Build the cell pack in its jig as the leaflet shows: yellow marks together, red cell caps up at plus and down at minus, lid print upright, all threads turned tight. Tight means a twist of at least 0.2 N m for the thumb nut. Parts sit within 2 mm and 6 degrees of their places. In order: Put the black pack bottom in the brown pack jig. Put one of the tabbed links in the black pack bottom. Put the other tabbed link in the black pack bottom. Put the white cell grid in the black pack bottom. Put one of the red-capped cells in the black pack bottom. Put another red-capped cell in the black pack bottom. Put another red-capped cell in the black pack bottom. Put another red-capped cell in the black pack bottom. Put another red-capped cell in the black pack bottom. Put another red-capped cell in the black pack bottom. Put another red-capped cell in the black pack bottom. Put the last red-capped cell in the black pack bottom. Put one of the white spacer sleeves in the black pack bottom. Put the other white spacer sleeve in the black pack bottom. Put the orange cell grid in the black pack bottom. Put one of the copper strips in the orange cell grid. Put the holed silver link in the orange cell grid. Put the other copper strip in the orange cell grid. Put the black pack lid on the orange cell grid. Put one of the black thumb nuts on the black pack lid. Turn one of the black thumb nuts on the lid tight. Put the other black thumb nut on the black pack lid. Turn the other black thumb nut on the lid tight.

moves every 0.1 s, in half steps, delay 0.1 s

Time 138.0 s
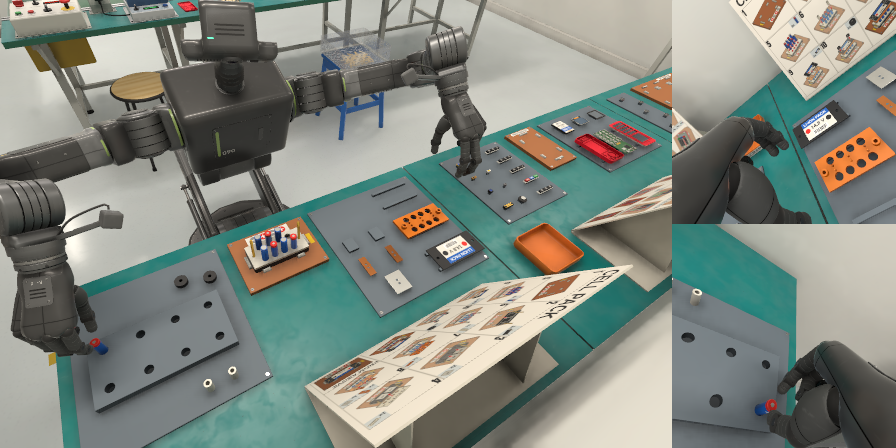C548 R408641312500600500523500403010t515529624i515565626m506543574r490540566l479539560e337619373 L568621409500600500449500586073t515497624i524409625m506409625r490459566l479461560e567612498

R499518502
R499516502
R500510500
hold
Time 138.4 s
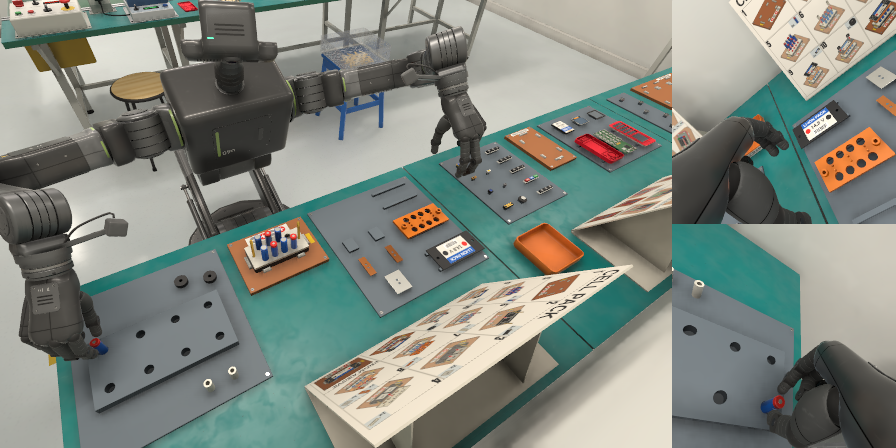C548 R408646312500600500523500403010t515529624i515565626m506543574r490540566l479539560e336620373 L568621409500600500449500586073t515497624i524409625m506409625r490459566l479461560e567612498

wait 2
Rt500502500i500496499
Rt500504500i500494499
Rt500504500i500494500
Rt500504500
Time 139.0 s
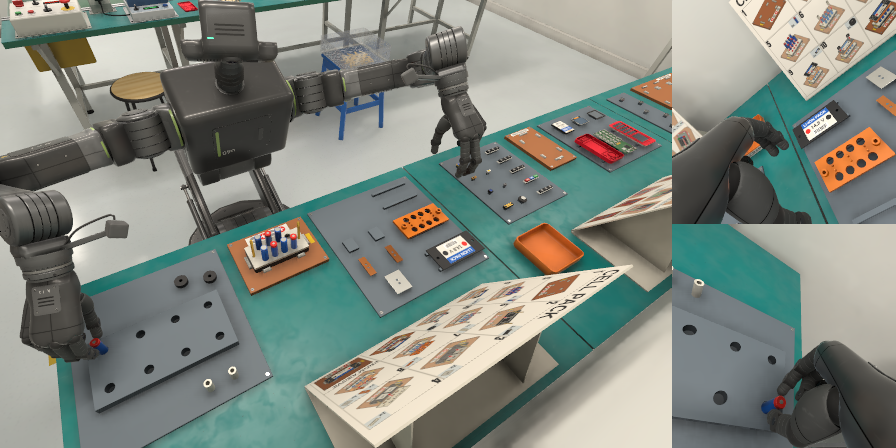C548 R408646312500600500523500403007t515531624i516562625m506543574r490540566l479539560e336620373 L568621409500600500449500586073t515497624i524409625m506409625r490459566l479461560e567612498

Rt500504500i500496500
R499498502t501503499i501497499
Rt501507498i501492497m500500498r500501498l500500498
Rt501510497i502489496m500500497r500500497l501500497
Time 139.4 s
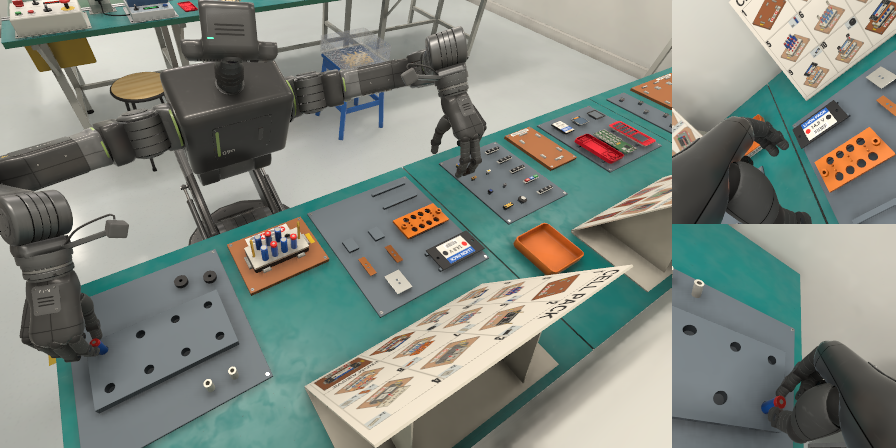C548 R408646312500600500523500403003t515533624i516559626m506544574r490540566l479539559e336621373 L568621409500600500449500586073t515497624i524409625m506409625r490459566l479461560e567612498

R501494502m500500497r500500497
R501478504t501512496i502489496m500500497r500500497l501501497e503490497
R506460507m500500497r500500497e509482494
R525450524500496500500m500500497r500500497l500500498e518478489
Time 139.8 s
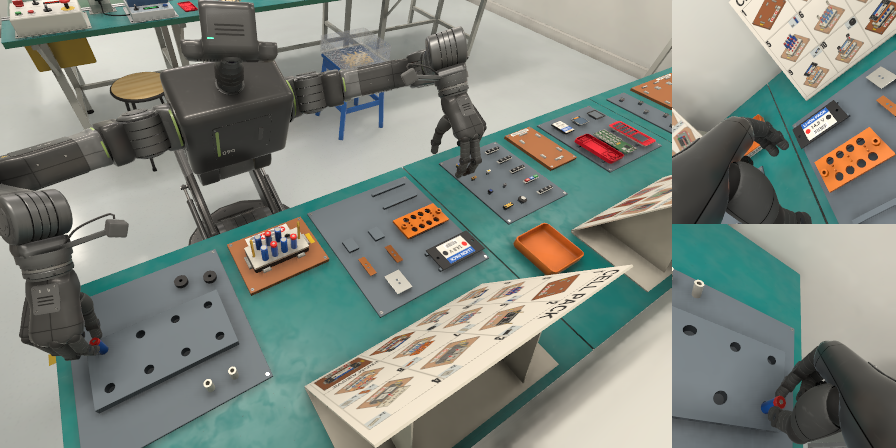C548 R408645312500600500523500403002t515534624i516558625m507544571r490540563l479540556e336620373 L568621409500600500449500586073t515497624i524409625m506409625r490459566l479461560e567612498

R547450543500494500500t501511497m500500497r500500497l500500498e527474485
R565454559500492500500e530470482
R574458567500492500500m500500497r500501497l500501498
R577464573500490500500
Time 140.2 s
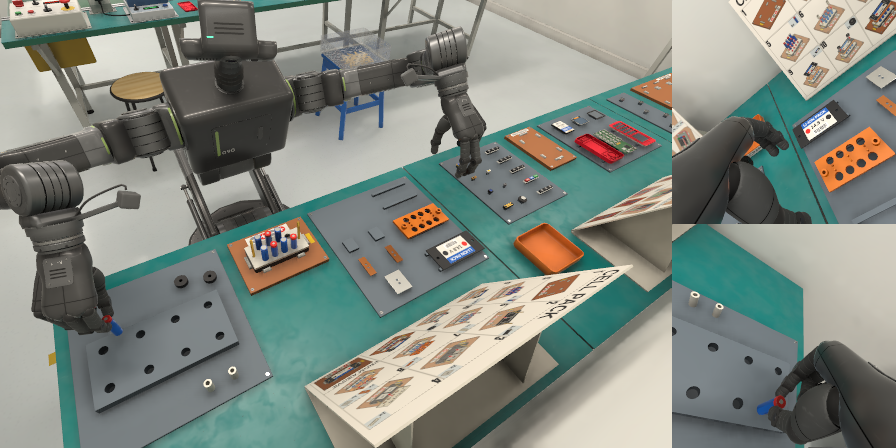C548 R418634321500600500527500404002t515534624i516558625m507544567r490540559l479540553e343613369 L568622409500600500449500586073t515497624i524409625m506409625r490459566l479461560e567612498

R580466574500490500500m500500497l500501498
R579470572500490500500m500501498r499501499
R581474572500490500500e558458478
R580478574502490499500e562452484
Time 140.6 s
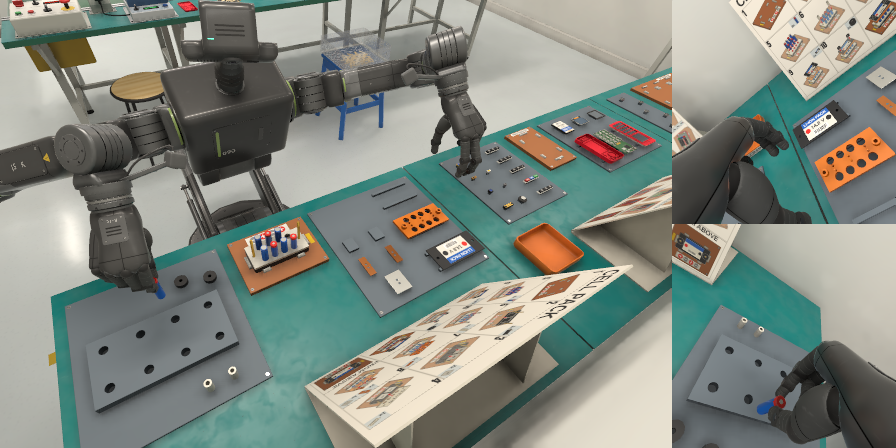C548 R434628335500600499533499406003t515534624i516558625m507545564r490541557l478541551e353606365 L568621409500600500449500586073t515497624i524409625m506409625r490459566l479461560e567612498

R580478574502490499500m500500499r500502499
R580482574502490499500
R582484574500490500500
R580488574500490500500
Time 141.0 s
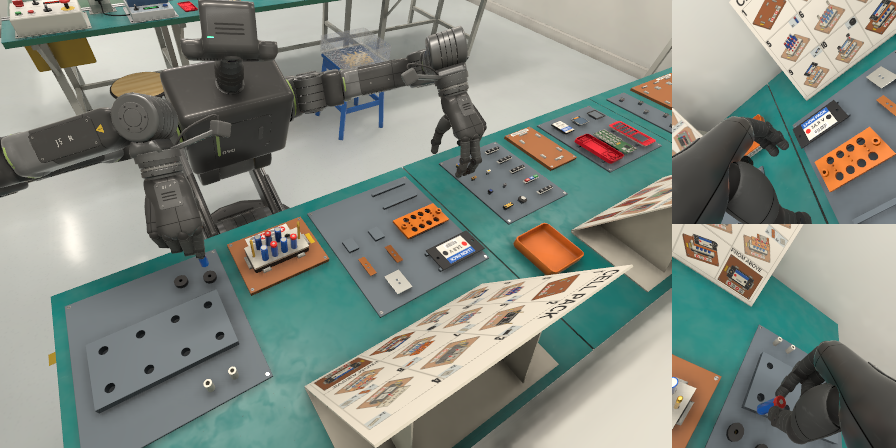C548 R451625350500600500540500408003t515534624i516558625m507545563r490543556l478541551e367598362 L568621409500600500449500586073t515497624i524409625m506409625r490459566l479461560e567612498

R582490575499490498500e584462496
R580498576500490500500e583464501
R579504572500490500500e586470504
R577518571502490499500e587484502
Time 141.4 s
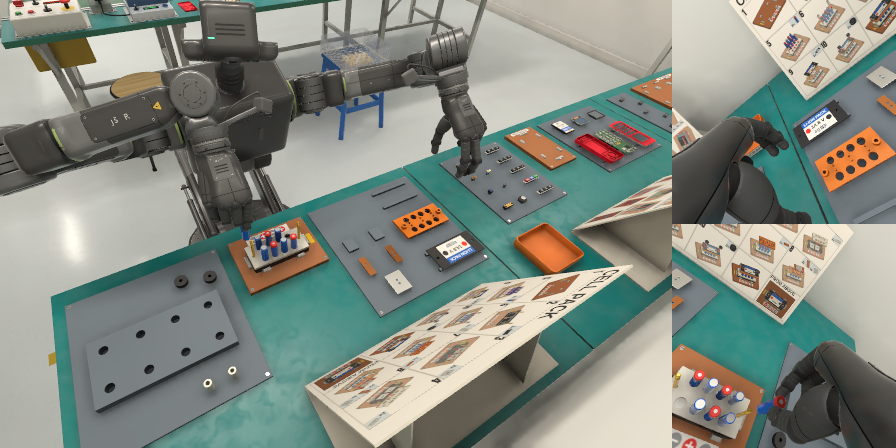C548 R465624363500600499545500411003t515534624i516558625m507545563r490543556l478541551e380592361 L568622409500600500449500586073t515497624i524409625m506409625r490459566l479461560e567612498

R571532566501492498500e582490503
R550548549499494498500
R529558530
R511554511
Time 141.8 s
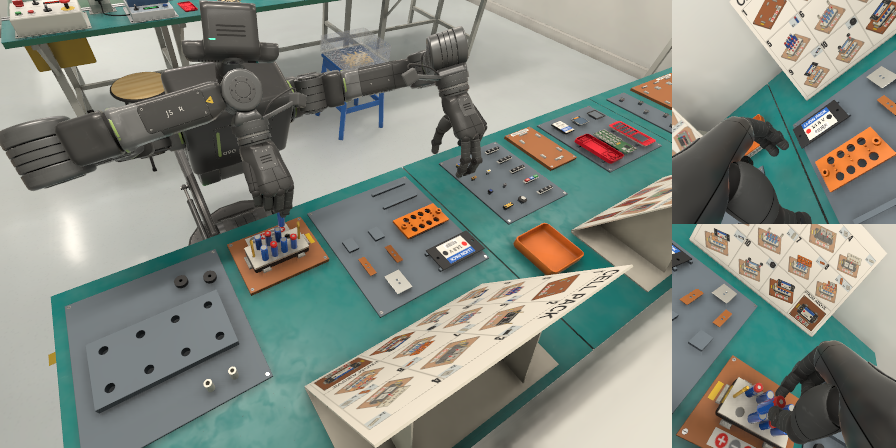C548 R480630375500600500550500413003t515534624i516558625m507545563r490543556l478541551e396589362 L569621409500600500449500586073t515497624i524409625m506409625r490459566l479461560e567612498

R501542504
R498520501
hold
R498498501
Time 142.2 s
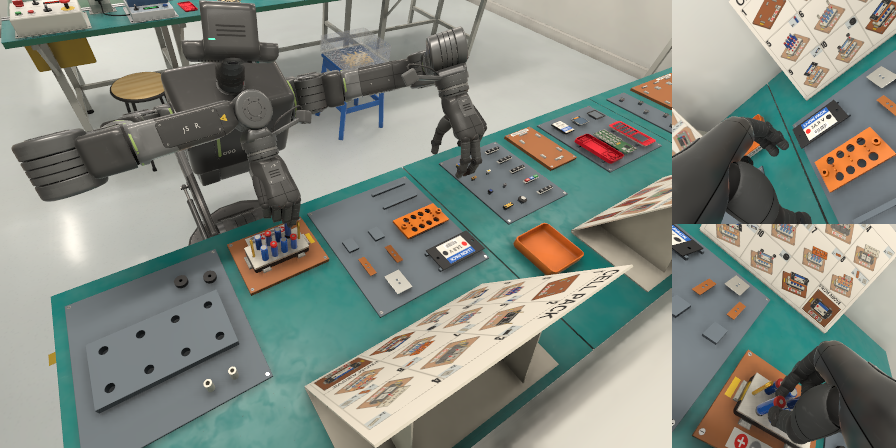C548 R481639377500600500550500414003t515534624i516558625m507545563r490543556l478541551e399593360 L568622409500600500449500586073t515497624i524409625m506409625r490459566l479461560e567612498

hold
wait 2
R496498501
R494498500
hold
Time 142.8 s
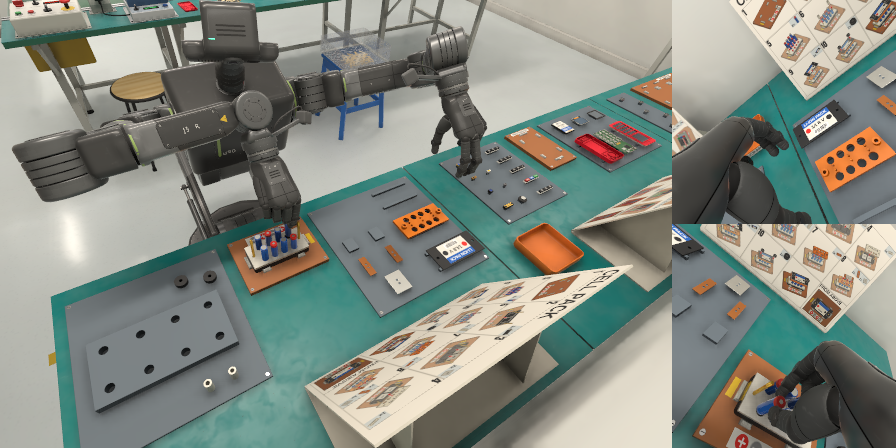C548 R481639377500600500550500414003t515534624i516558625m507545563r490543556l478541551e399593360 L568622409500600500449500586073t515497624i524409625m506409625r490459566l479461560e567612498

hold
hold
R498500501
R498502501500498500500
R498506499
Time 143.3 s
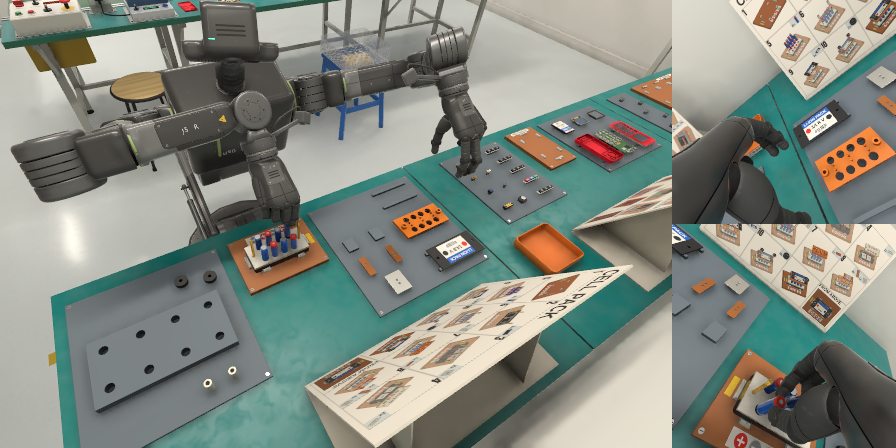C548 R481639377500600500550500414003t515534624i516558625m507545563r490543556l478541551e398593360 L568622409500600500449500586073t515497624i524409625m506409625r490459566l479461560e567612498

R497506497
R497506497
R496504499
hold
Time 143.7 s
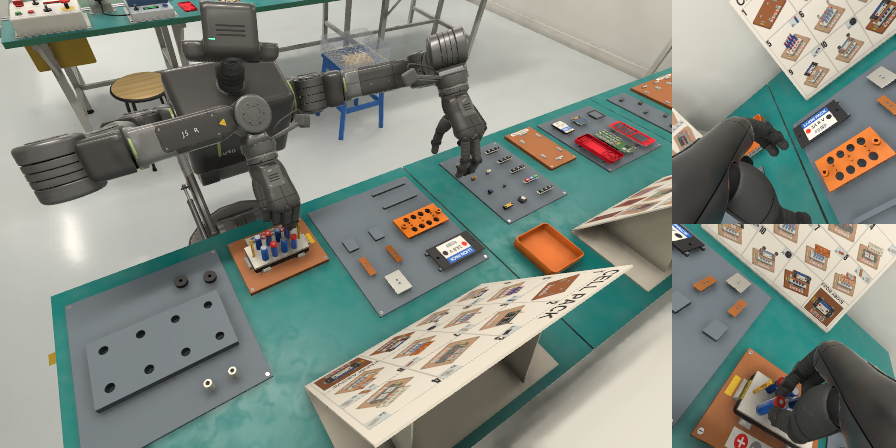C548 R481641376500600500551500414003t515534624i516558625m507545563r490543556l478541551e398594360 L568622409500600500449500586073t515497624i524409625m506409625r490459566l479461560e567612498

R498500501
R498500501
hold
hold
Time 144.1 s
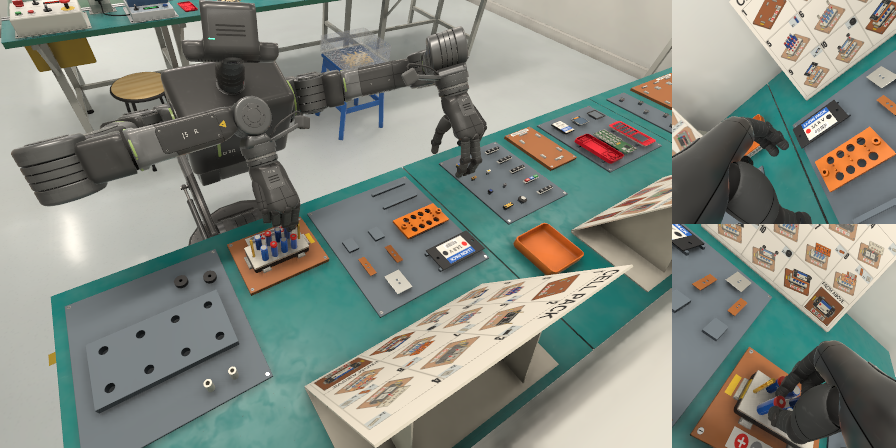C548 R481641376500600500551500414003t515534624i516558625m507545563r490543556l478541551e398594360 L568622409500600500449500586073t515497624i524409625m506409625r490459566l479461560e567612498

R498504501
R499510502
R499512502
R498508501
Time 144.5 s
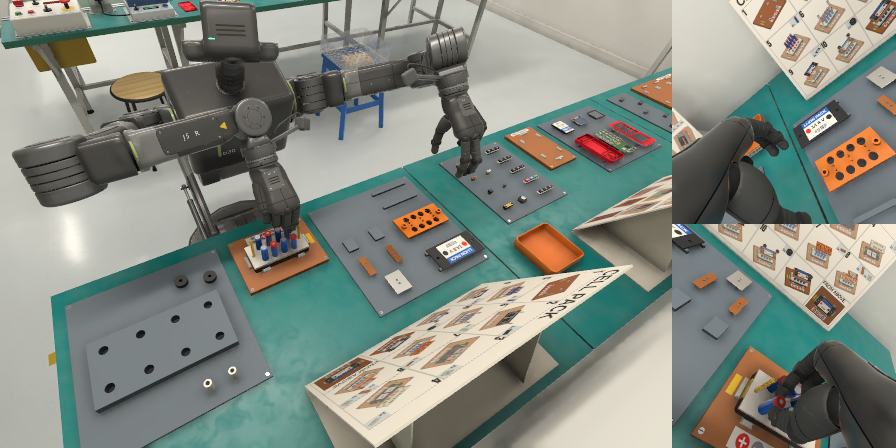C548 R481643376500600500551500414003t515534624i516558625m507545563r490543556l478541551e399595359 L568622409500600500449500586073t515497624i524409625m506409625r490459566l479461560e567612498

hold
R496500501
hold
hold
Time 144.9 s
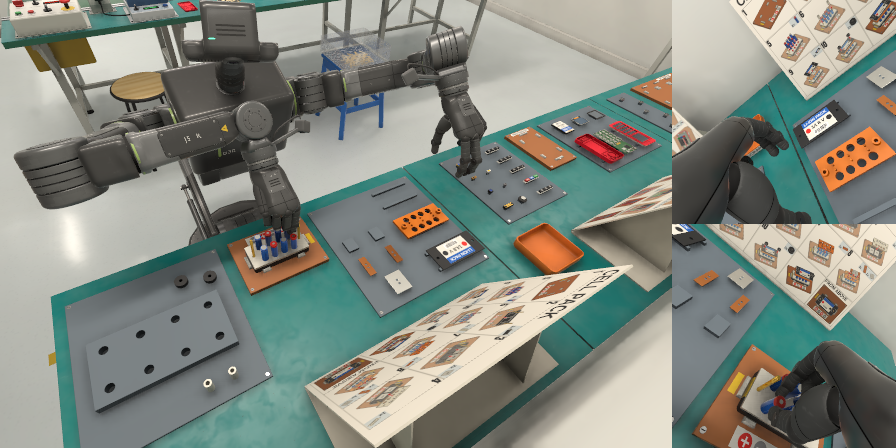C548 R481644376500600500551500414003t515534624i516558625m507545563r490543556l478541551e398595359 L568621409500600500449500586073t515497624i524409625m506409625r490459566l479461560e567612498

hold
Rt501506499i501495499
Rt500501500i500500501
Rt500499500i500501500
Rt500498500i500501499
Rt500498500i500502499
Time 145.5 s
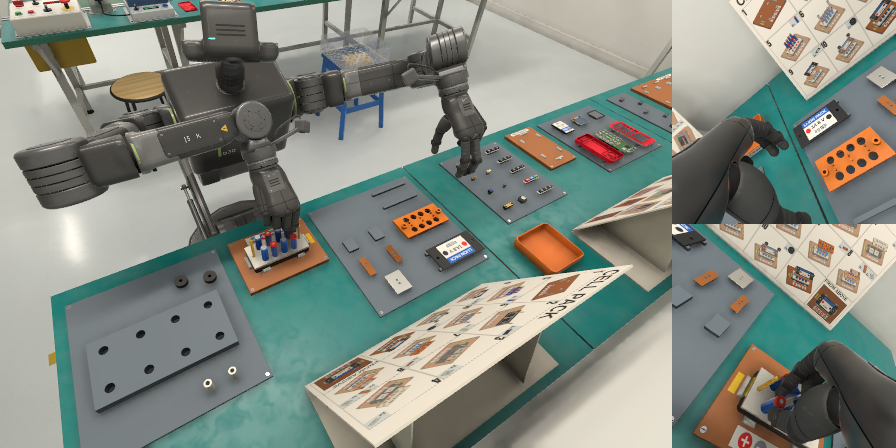C548 R481644376500600500551500414005t515532625i516559626m507545562r490543556l478541551e398595359 L568622409500600500449500586073t515497624i524409625m506409625r490459566l479461560e567612498

Rt500497500i499503500
Ri499504500
Ri499503500
Ri500502500m500500502r500499502l500499502
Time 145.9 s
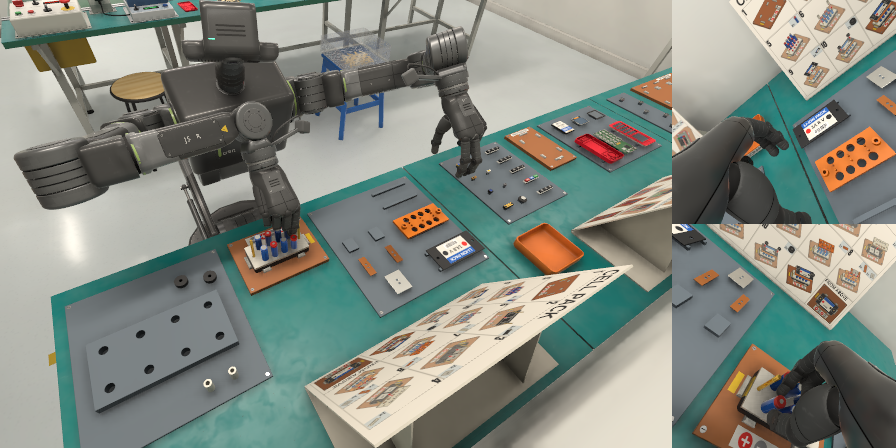C548 R481644376500600500551500414009t515529625i516562625m507545562r490543556l478541551e398595359 L568622409500600500449500586073t515497624i524409625m506409625r490459566l479461560e567612498

Rm500497504l501497503
R498488501i500502501l501498503
R498468501m500499503r500500502
R495454489m500500502l500500502e487482507
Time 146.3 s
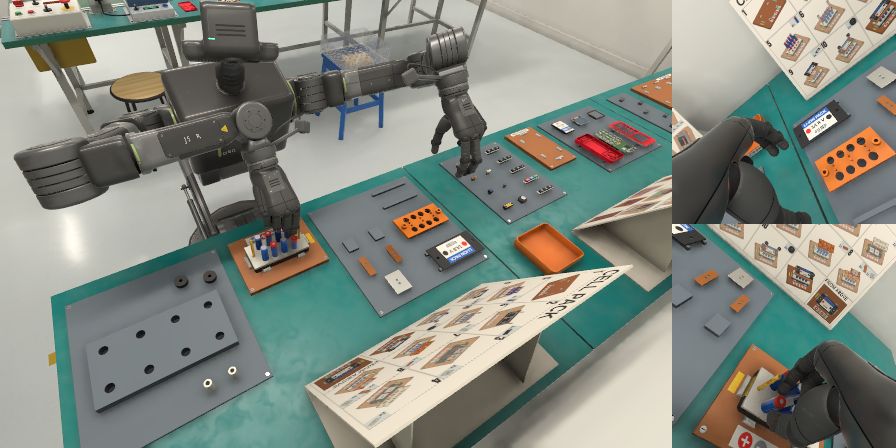C548 R481643376500600500551500414010t515529625i515565626m507542566r490542558l479539554e398595359 L568622409500600500449500586073t515497624i524409625m506409625r490459566l479461560e567612498

R489452466m499502505r500500502e477486506
R483466436m499501505r500497504l500500502
R476486411m500501504r500498504
R474504395m500500502r500498503l501500502
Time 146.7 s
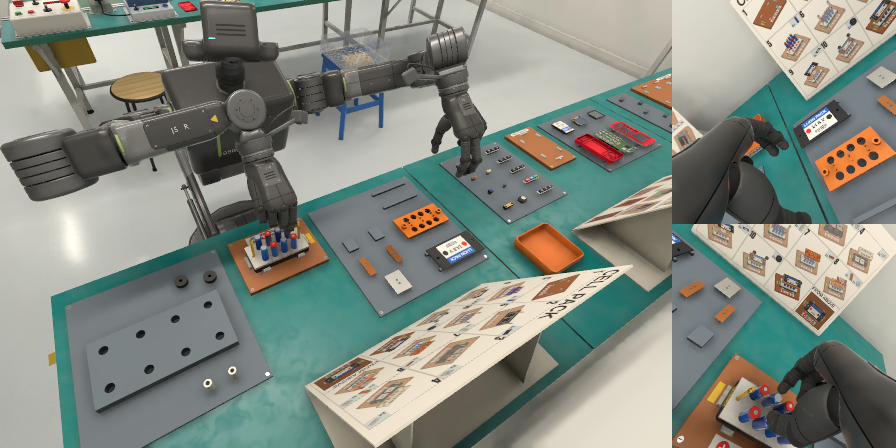C548 R479635368500600500551500414011t515529625i515565626m506543571r490540562l478539556e391595359 L568621410500600500449500586073t515497624i524409625m506409625r490459566l479461560e567612498

R473510389m500500502r500500502
R473510391m500500502r500500502l500500502
R473510391l500500502e463528493
R474512393e469522494
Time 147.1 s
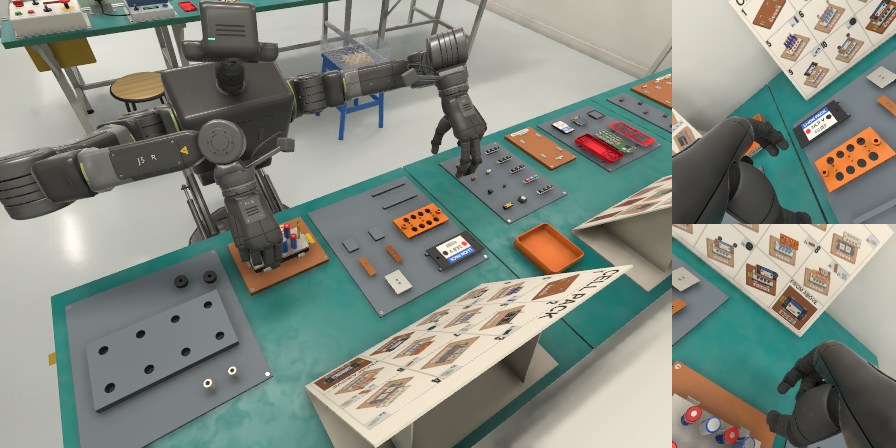C548 R474637346500600500551500414010t515529625i516565626m506543574r490540565l479539558e382602357 L568622409500600500449500586073t515497624i524409625m506409625r490459566l479461560e567612498

R473512391
R471512392
R472516394
R475516399
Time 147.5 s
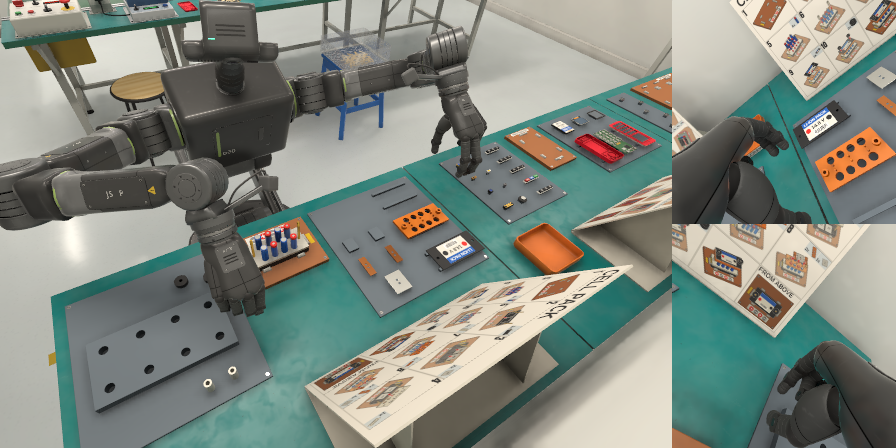C548 R470639326500600500551500414010t515529625i516565626m506543574r490540566l479539559e379605356 L568621409500600500449500586073t515497624i524409625m506409625r490459566l479461560e567612498

R478514411
R483514430
R487514450
R492510469
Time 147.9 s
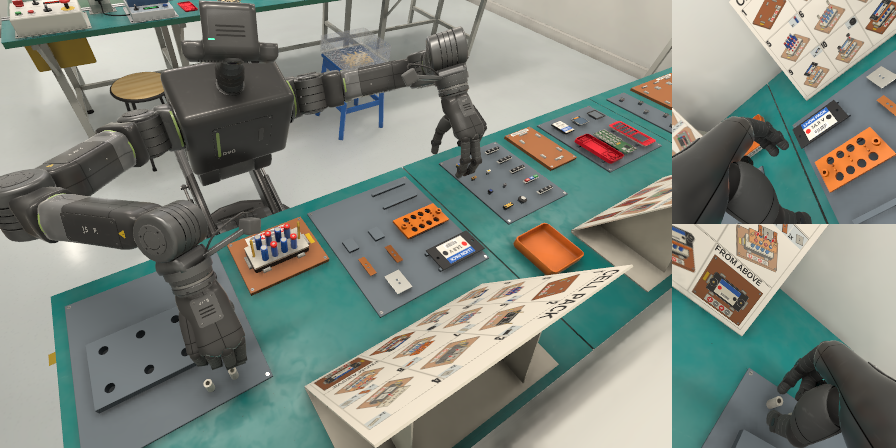C548 R466643308500600500551500414010t515529625i516565626m506543574r490540566l479539559e379610355 L568622409500600500449500586073t515497624i524409625m506409625r490459566l479461560e567612498

hold
hold
hold
R498498501500502500500
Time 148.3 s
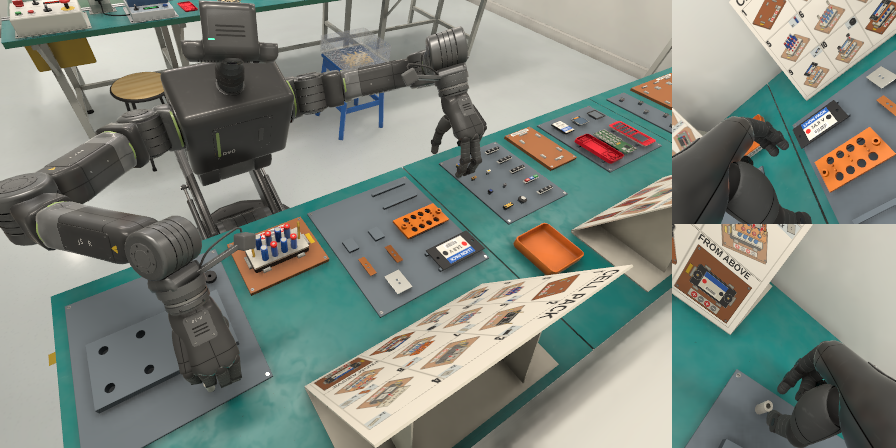C548 R465645304500600500551500414010t515529625i516565626m506543574r490540566l479539559e380611354 L568621409500600500449500586073t515497624i524409625m506409625r490459566l479461560e567612498

R498498501
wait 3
R499498502
hold
R499498502
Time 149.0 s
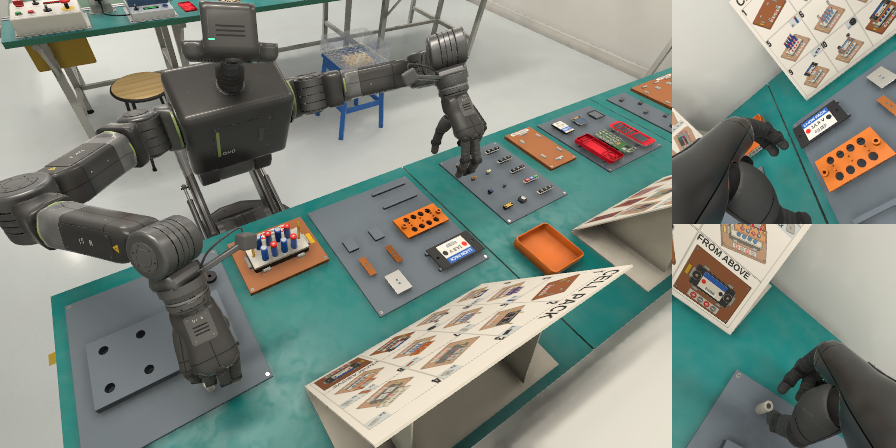C548 R465645304500600500550500414010t515529625i516565626m506543574r490540566l479539559e380611354 L568621409500600500449500586073t515497624i524409625m506409625r490459566l479461560e567612498

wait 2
R498510501e500500500
R498522501e498502501
R498526501e498510499
R499520502
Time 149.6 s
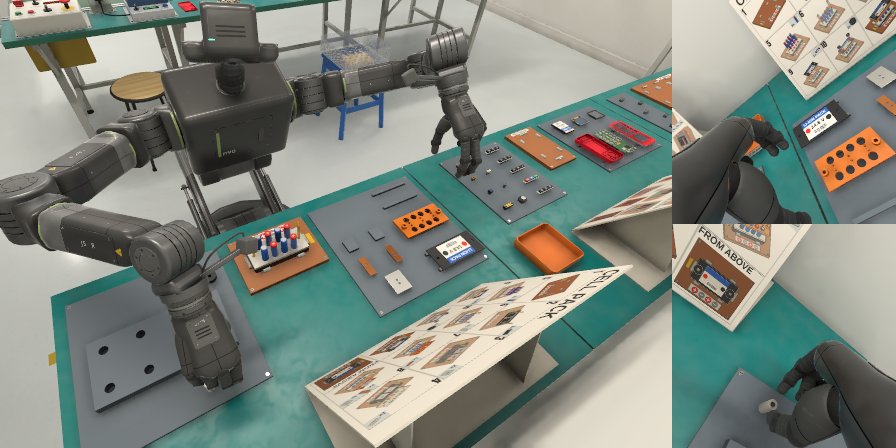C548 R465648304500600500551500414010t515529625i516565626m506543574r490540566l479539559e379611354 L568621409500600500449500586073t515497624i524409625m506409625r490459566l479461560e567612498

R499522502
R498516501
R498510501
hold
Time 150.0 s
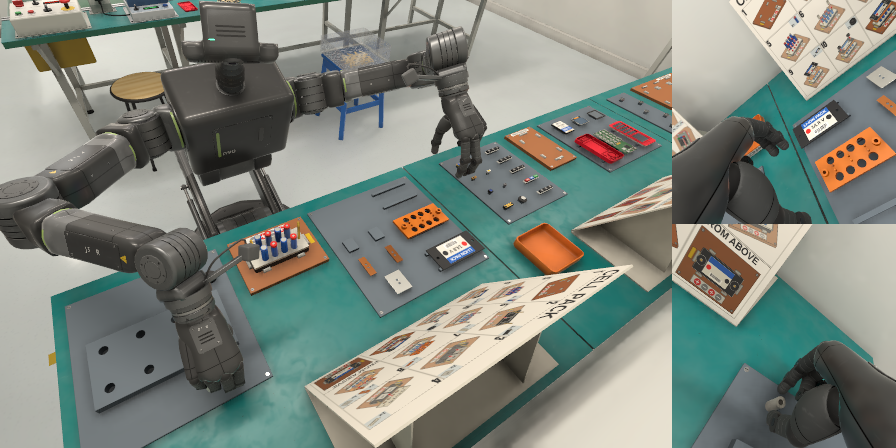C548 R465652304500600500551500414010t515529625i516565626m506543574r490540566l479539559e379613354 L568621409500600500449500586073t515497624i524409625m506409625r490459566l479461560e567612498

hold
hold
Rt500506500i500493500
hold
Rt500505500i501492500
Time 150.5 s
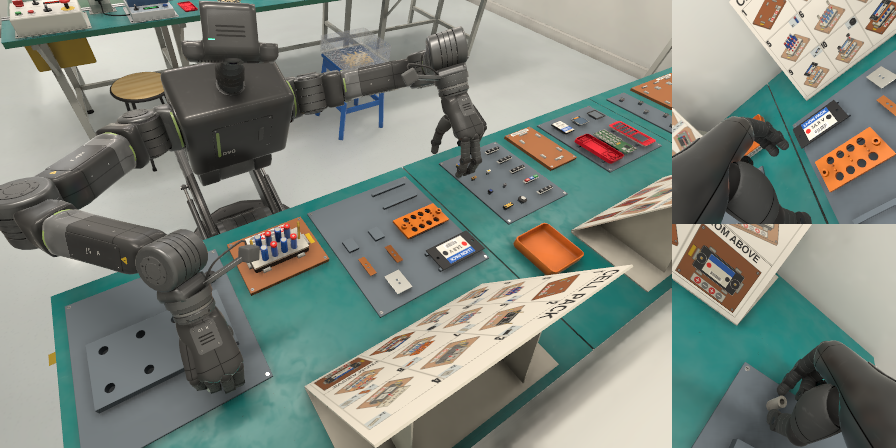C548 R465652304500600500550500414004t515533625i515560626m506543574r490540566l479539559e379613354 L568621409500600500449500586073t515497624i524409625m506409625r490459566l479461560e567612498

Rt500505500i501492500
Rt500504499i501494498
Rt501508497i501491496m500500498r500501498l500501499
Rt502513495i502488495m500500497r500500497l501500497
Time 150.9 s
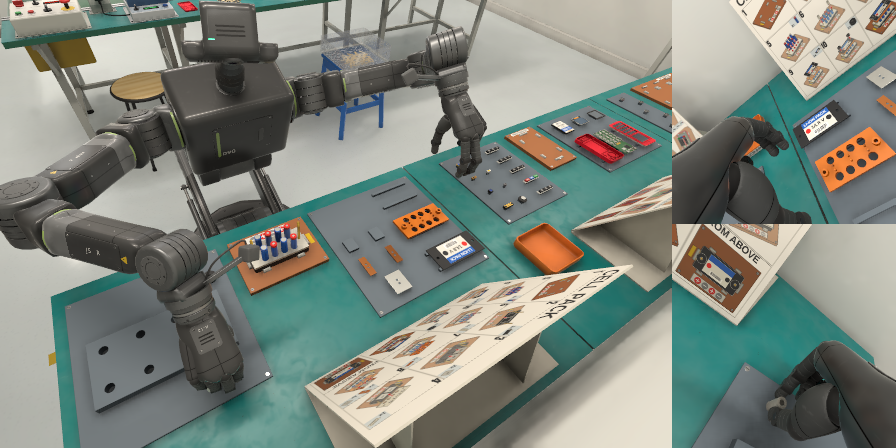C548 R465652304500600500550500414002t515534625i516557626m506543574r490540565l479539559e379613354 L568621409500600500449500586073t515497624i524409625m506409625r490459566l479461560e567612498

Ri502489496m500500497r500500497l501501497
R497488503t501511497i501490497m500500497r500500497
R497472503t501507498i501494498m500500497r500500497l500500498
R497458519t501505499i501494498m500500497r500500497l500500498
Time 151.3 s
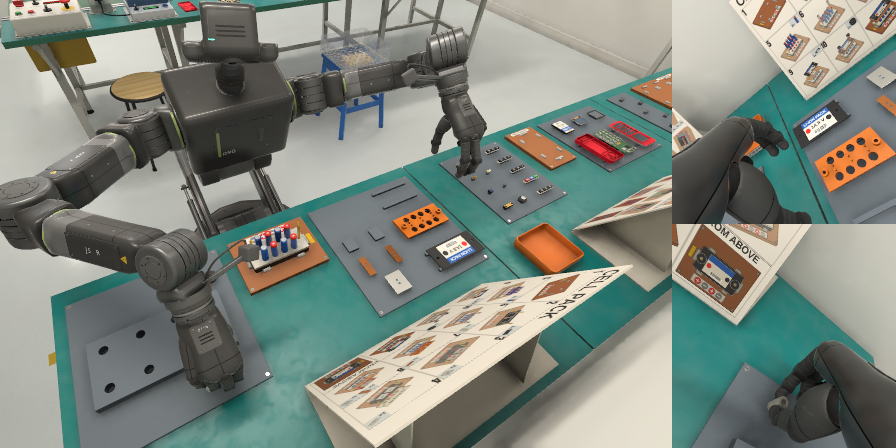C548 R465650304500600500550500414000t515535624i516557626m506544570r490540561l479540556e379613354 L568622409500600500449500586073t515497624i524409625m506409625r490459566l479461560e567612498

R500456548m500500497r500501498
R500458577l500501499e486476508
R499462591r500502500e482474511 Le499498496
R498462600t501508498e484474510
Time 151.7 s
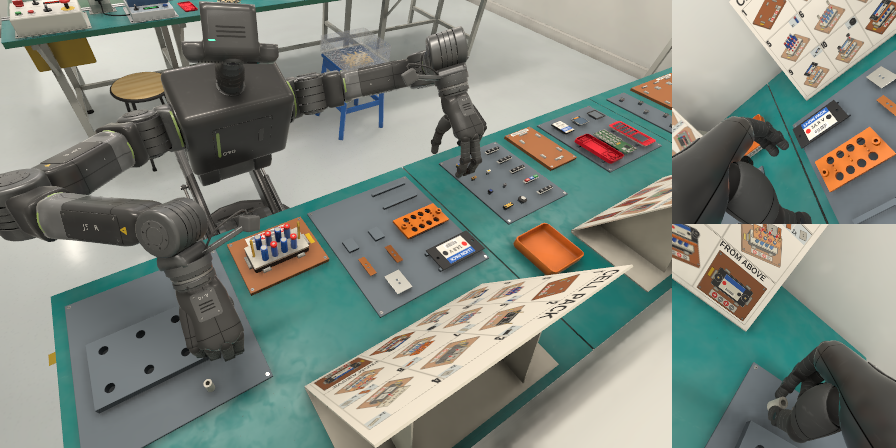C548 R465643314500600500550500414001t515534625i516557626m507544567r490541559l479540554e377610355 L568622409500600500449500586073t515497624i524409625m506409625r490459566l479461560e567612498

R498462602t501509498i501492498m500501499r499501499l500500499e490472509
R499466604t501510497i501491497m500501498r499501498l500501498
R500470601t501510497i502489497m500501497r500501497
R500472601t501511496i502488496
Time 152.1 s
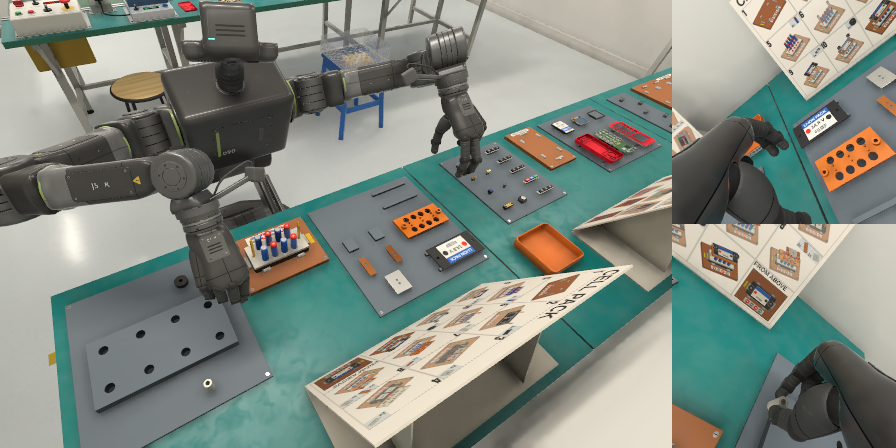C548 R465636337500600499550499414001t515535624i516557626m507545565r490543557l478541552e374603358 L568621409500600500449500586073t515497624i524409625m506409625r490459566l479461560e567612499

R500474601t501512496m500500498l500500499
R499478598e513470509
R500482585e513470509
R499490566
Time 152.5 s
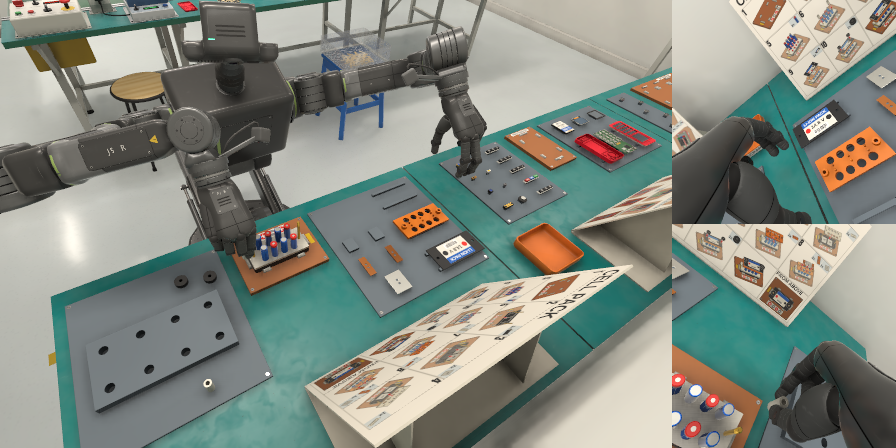C548 R465632354500600499550499414000t515535624i516557626m507545563r490543556l478541551e375599359 L568622409500600500449500586073t515497624i524409625m506409625r490459566l479461560e567612498

R498500548
R498504530t501508498i501492497
R497502513t501505499i501495498m500500501l501500501
Rm500500502r500499501
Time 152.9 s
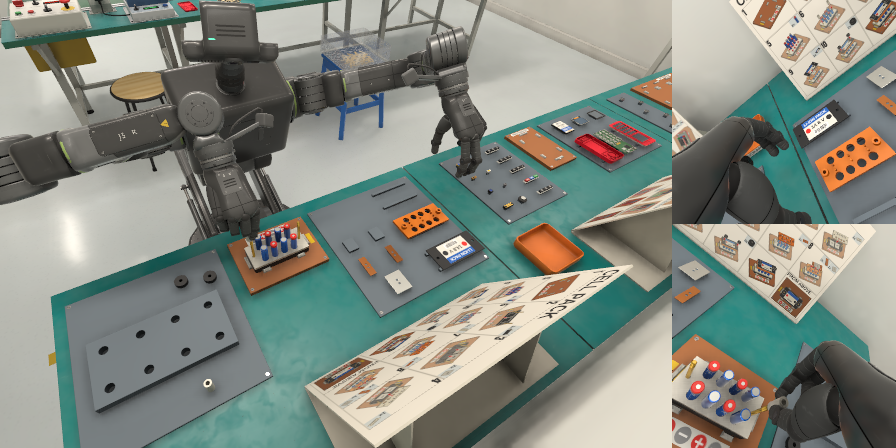C548 R465632362500600500550500414001t515535624i516557626m507545563r490543556l478541551e377596360 L568622409500600500449500586073t515497624i524409625m506409625r490459566l479461560e567612498

Rm500499503r500499502l501499502
R498498501
hold
R501502504498498501500
R502502506494498502500
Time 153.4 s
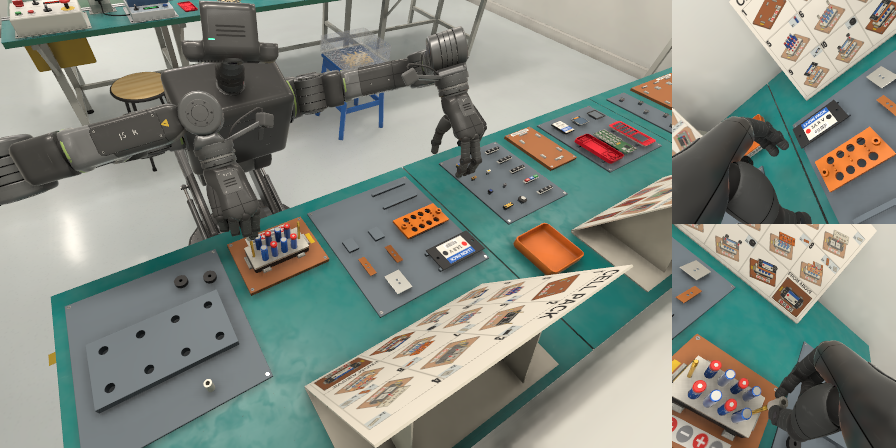C548 R465632363500600500551500414001t515535625i516557626m507544566r490542558l479540553e377596360 L568621409500600500449500586073t515497624i524409625m506409625r490459566l479461560e567612498

R501504504
R498504501
R498508499
R496508499
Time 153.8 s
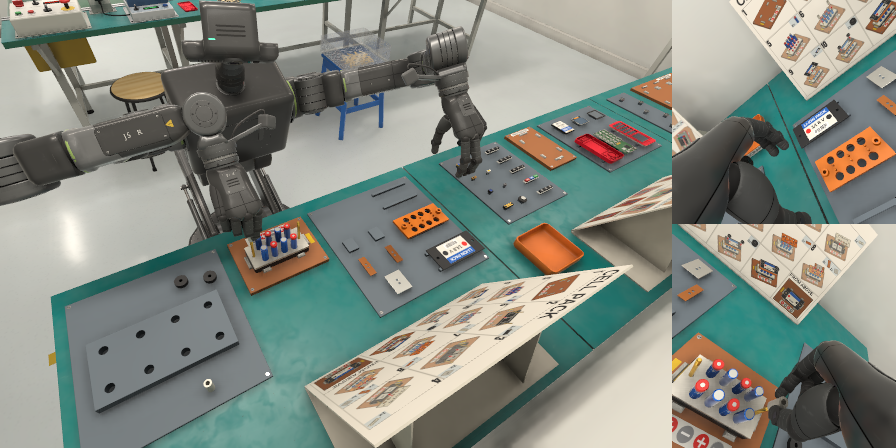C548 R466634363499600497551498414001t515535625i516557626m507544566r490542558l479540553e378596360 L568621409500600500449500586073t515497624i524409625m506409625r490459566l479461560e567612498

hold
hold
R498498501
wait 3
R498508501
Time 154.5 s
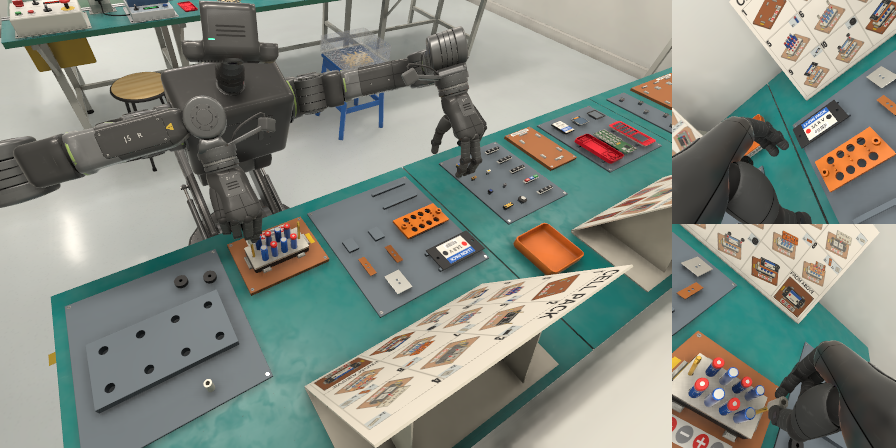C548 R465634363499600497551498414001t515535625i516557626m507544566r490542558l479540553e378596359 L568622409500600500449500586073t515497624i524409625m506409625r490459566l479461560e567612498

R499520502
R497536503t502506498m500500501r500500501l500500501
R498542501
R498540501
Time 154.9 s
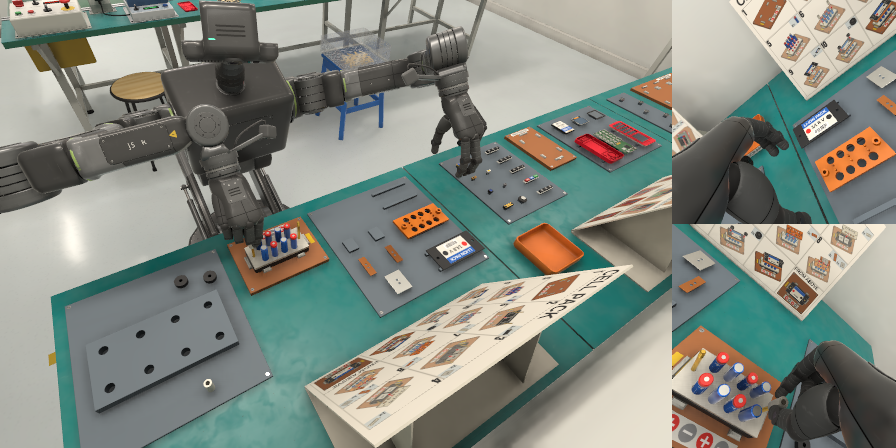C548 R465640363499600497551498414001t516535624i516558626m507544567r490542559l479540554e378598359 L568622409500600500449500586073t515497624i524409625m506409625r490459566l479461560e567612498

R498534501e501508498
R498524501e499504498
R498512501e501506498
hold
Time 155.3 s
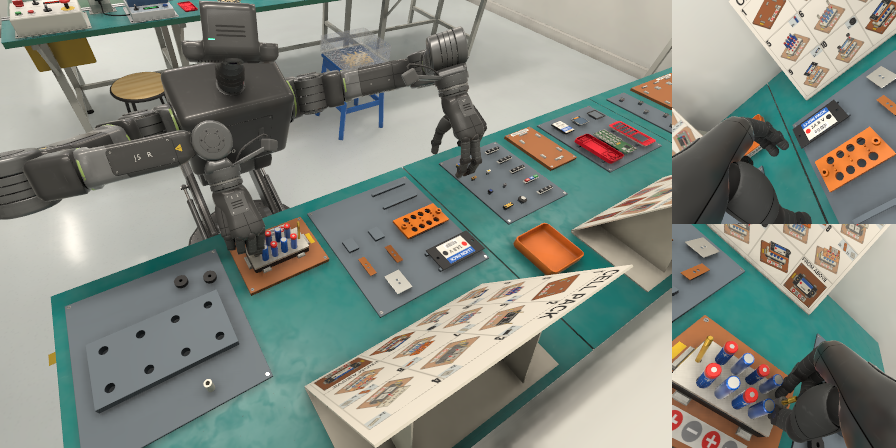C548 R466646363499600497551498414001t516535624i516557626m507544567r490542559l479540554e378601358 L568621409500600499449501586073t515497624i524409625m506409625r490459566l479461560e567611499

hold
R498500501
Rt500507498i500493498
Rt500508498i501492498m500500499r500500499l500500499
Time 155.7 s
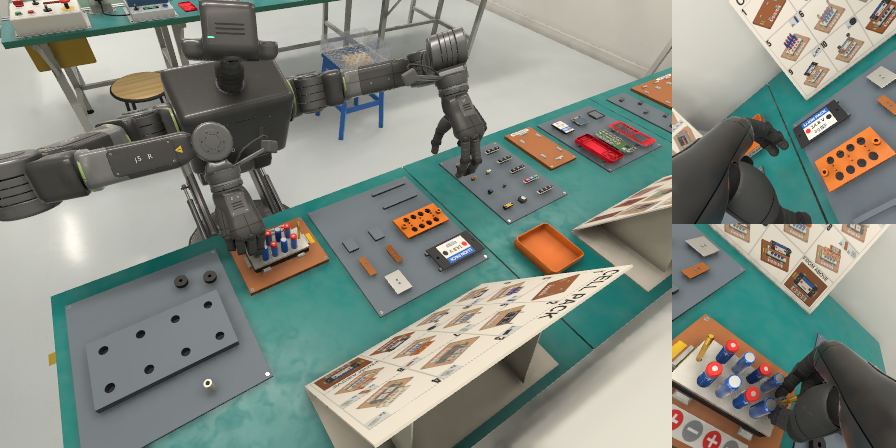C548 R465647363499600497551498414001t516535624i516557626m507544567r490542559l479540554e378601357 L568622409500600500449500586073t515497624i524409625m506409625r490459566l479461560e567612499

Rt500504499i501496499
Rt501500500i501500500m500500501r500500501l500500501
Rt500499500i500501500m500500501r500500501l500500501
Rt500498500i499502500
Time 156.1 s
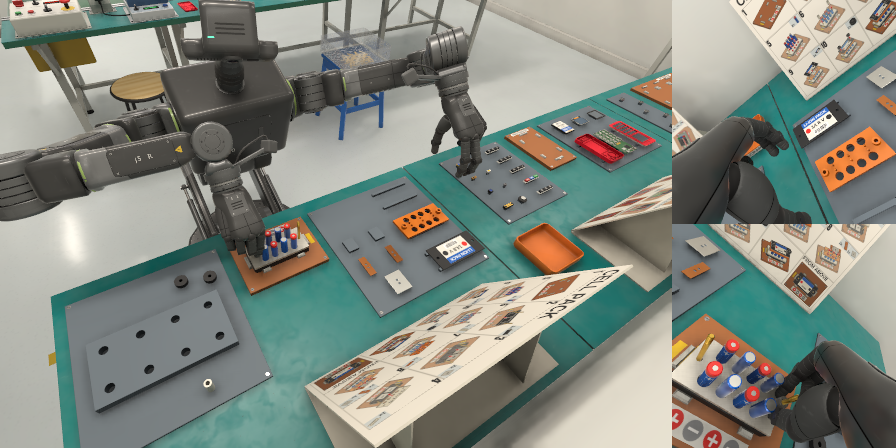C548 R465647363499600497551498414002t516534624i516558626m507544567r490542560l478540554e378601357 L568621409500600500449500586073t515497624i524409625m506409625r490459566l479461560e567612499

Rt500498500i499502500
Rt500497500i500503500
Rt500495500i500506499m500500502r500500502l500500502
Rt499497500m500500506r500498503l501499503
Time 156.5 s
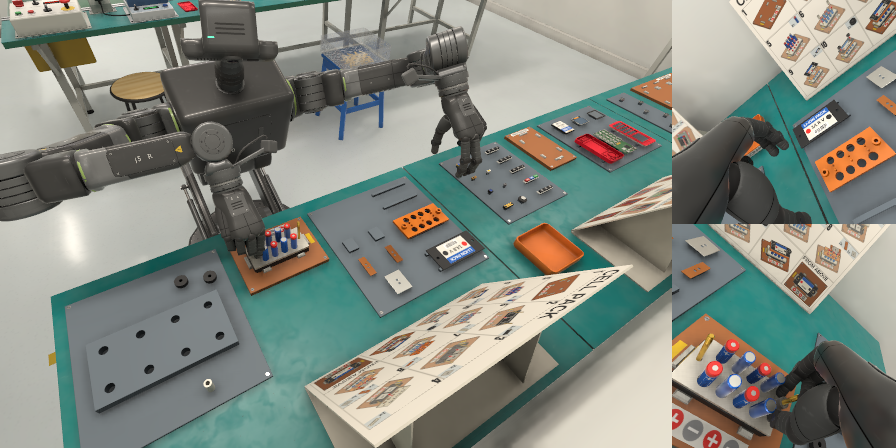C548 R465647363499600497551498414006t516531624i516561626m507544567r490542560l478540554e378601357 L568621409500600500449500586073t515497624i524409625m506409625r490459566l479461560e567612499

Ri499503500m499500507r500498503l501499504
Rm499500508r500499503
R500492500m499500507
R500474500m500501506r500500502l500500501
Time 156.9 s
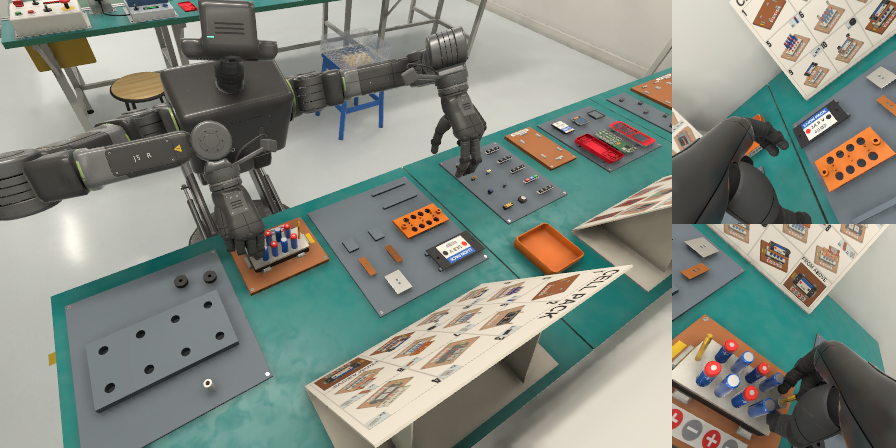C548 R465646363499600497551498414010t515529624i515565626m506543574r490540564l479539559e378601358 L568621409500600500449500586073t515497624i524409625m506409625r490459566l479461560e567612499

R500450500m500501505
R497428497m500501500
R493432473m500500498
R487456435
